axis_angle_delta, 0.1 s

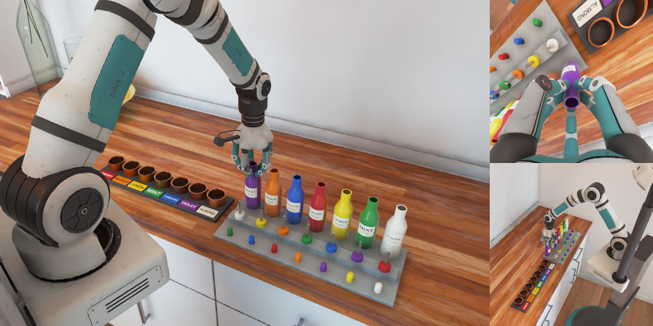R 581 121 143, 0 0 -100, 94 33 0, 21, tips 0 -19 146, 18 -6 146, 11 15 146, -11 14 146, -17 -6 146. Base. Camera -40 -514 774, 56 60 -57, 73 -69 -1

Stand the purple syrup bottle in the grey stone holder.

position: -0.1 0.3 2.4; gripper: 0.5; thumb: 0.0 1.0 -0.5; index: -1.4 0.4 -0.8; middle: -0.9 -1.1 -0.8; ring: 0.8 -1.1 -0.8; little: 1.3 0.5 -0.8
base: 0.0 0.0 0.0
